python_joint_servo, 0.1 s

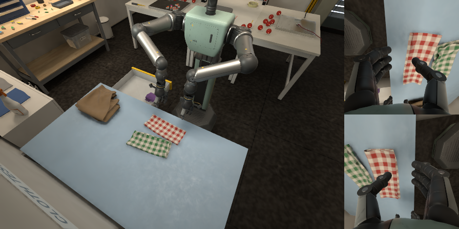R joints 97 21 -109 93 -71 -4 -19, 579 -95 923, 17 -1 -99, -99 0 -17, 45, tips 0 -32 145, 23 30 146, 0 31 147, -23 31 147. L joints 98 24 -111 94 -69 -2 -21, 580 112 922, 16 0 -99, 99 -1 16, 46, tips 0 33 145, 23 -31 146, 0 -30 147, -23 -30 147. Torso joints 761. Base. Camera 1213 371 1824, -52 -30 -80, -50 87 0
right.servo_j([1.694, 0.374, -1.897, 1.618, -1.239, -0.064, -0.326])
right.gripper.move(0.045)
right.move_thumb(0.000, -0.032, 0.145)
right.move_index(0.023, 0.030, 0.146)
right.move_middle(0.000, 0.031, 0.147)
right.move_ring(-0.023, 0.031, 0.147)
left.servo_j([1.715, 0.422, -1.932, 1.640, -1.199, -0.042, -0.370])
left.gripper.move(0.046)
left.move_thumb(0.000, 0.033, 0.145)
left.move_index(0.023, -0.031, 0.146)
left.move_middle(0.000, -0.030, 0.147)
left.move_ring(-0.023, -0.030, 0.147)
torso.move(0.761)
base.move(0.000, 0.000, 0.000)

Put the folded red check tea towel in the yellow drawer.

right.servo_j([1.654, 0.345, -1.916, 1.507, -1.205, -0.035, -0.410])
right.gripper.move(0.046)
right.move_index(0.023, 0.031, 0.146)
left.servo_j([1.675, 0.369, -1.949, 1.511, -1.181, -0.010, -0.429])
left.gripper.move(0.045)
left.move_thumb(0.000, 0.032, 0.145)
